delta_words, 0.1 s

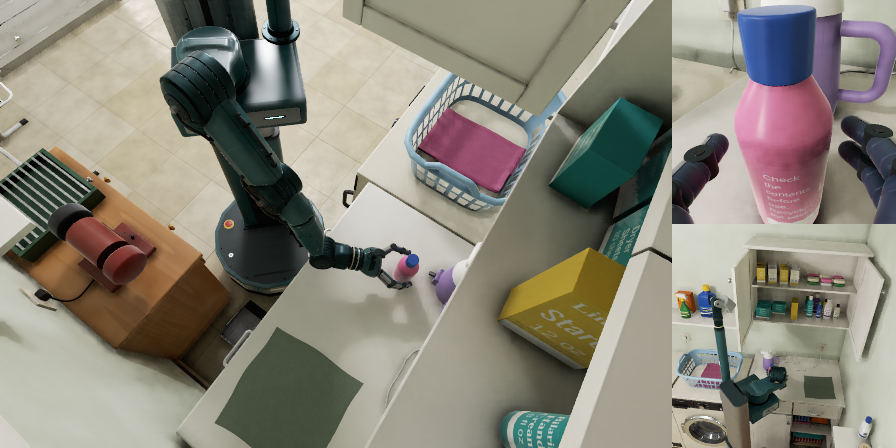R 222 936 296, 97 21 -10, -11 0 -99, 73, tips 0 -44 122, 10 43 123, -10 43 123. Camera 1011, 4 91 41, 100 -4 0

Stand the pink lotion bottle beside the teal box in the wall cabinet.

R right 0 tipaway 0 open 1t500501500i500500500m500500500
